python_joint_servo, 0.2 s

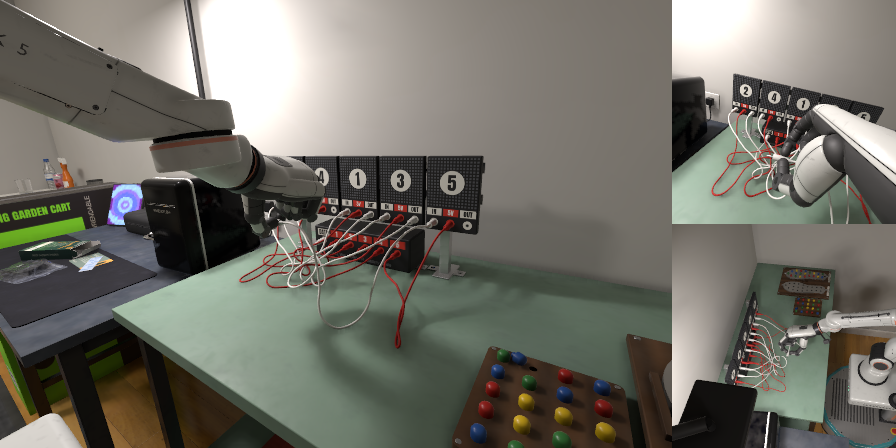R joints 9 -24 142 -95 -27 124, 538 53 931, 33 41 -85, 94 -11 31, 0, tips 25 53 155, 27 78 157, 9 64 89, -14 61 80, -31 60 72. Torso joints 328. Base. Camera 131 -386 1097, 77 58 -28, 59 -81 -6
arm.servo_j([0.165, -0.423, 2.474, -1.652, -0.474, 2.167])
arm.gripper.move(0.000)
arm.move_thumb(0.025, 0.053, 0.155)
arm.move_index(0.027, 0.078, 0.157)
arm.move_middle(0.009, 0.064, 0.089)
arm.move_ring(-0.014, 0.061, 0.080)
arm.move_little(-0.031, 0.060, 0.072)
torso.move(0.328)
base.move(0.000, 0.000, 0.000)

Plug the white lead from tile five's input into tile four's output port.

arm.servo_j([0.006, -0.479, 2.506, -1.590, -0.126, 2.131])
arm.move_thumb(0.026, 0.062, 0.151)
arm.move_index(0.028, 0.070, 0.153)
arm.move_ring(-0.014, 0.061, 0.079)
arm.move_little(-0.030, 0.059, 0.073)
